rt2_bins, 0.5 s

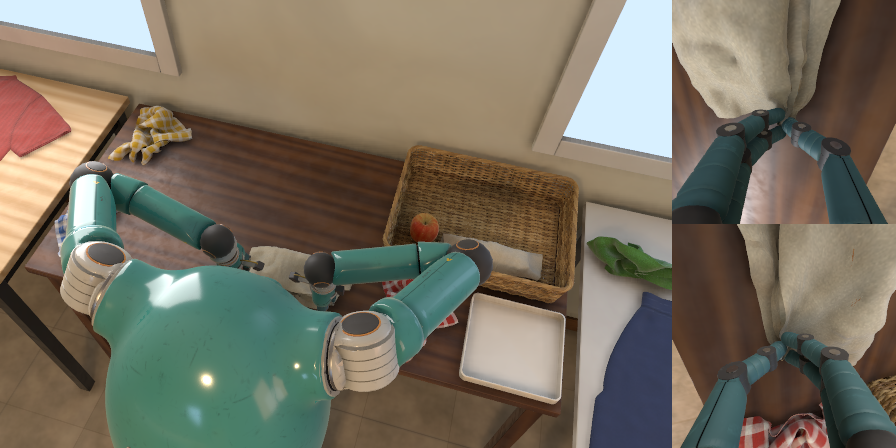R 308 -97 790, 23 1 -97, 97 1 23, 0, tips 0 -6 147, 12 5 148, -12 7 148. L 312 132 791, 23 0 -97, -97 1 -23, 0, tips 0 6 147, 12 -7 147, -12 -4 148. Base. Camera -337 -287 2050, 56 15 -81, 28 -96 2

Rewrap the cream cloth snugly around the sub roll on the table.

0 129 128 122 127 131 128 255 128 128 128 128 128 128 128 128 128 129 128 122 128 131 128 255 128 128 128 128 128 128 128 128 128 128 128 128
